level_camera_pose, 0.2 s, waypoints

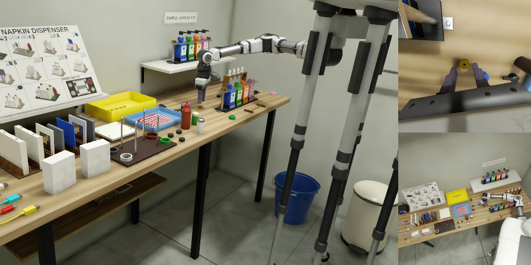R 52 530 1761, 0 100 -1, -34 -1 -94, 37. Base. Camera 581, 3 38 93, 100 -8 0
R513633690500600499466499406037 B500500500

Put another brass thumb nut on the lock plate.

R513633690500600499457499410040
